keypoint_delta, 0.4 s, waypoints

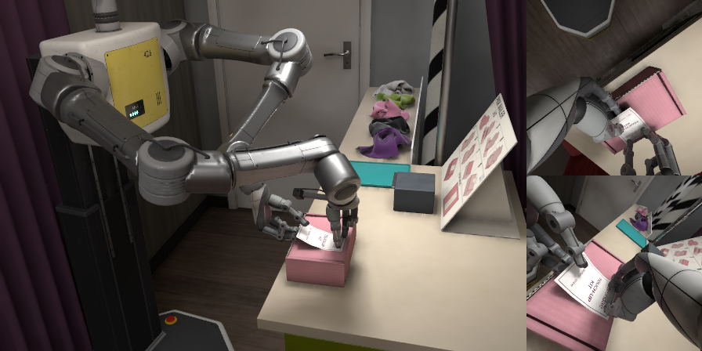R 139 649 1047, 0 100 0, 29 0 96, 30, tips 15 28 135, 25 74 135, 6 74 135, -11 43 71. L 49 632 1074, 88 40 -26, 39 -92 -11, 13, tips 16 -35 134, 26 -66 136, 7 -64 135, -11 -44 71. Base. Camera 1581, -3 41 91, 100 7 0

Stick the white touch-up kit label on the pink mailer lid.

R500507499498500498501499507t500500499i500500500m501503501r500500500 L468492510502495500498504501t500499500i500500500m500496501r500500500 B500500500
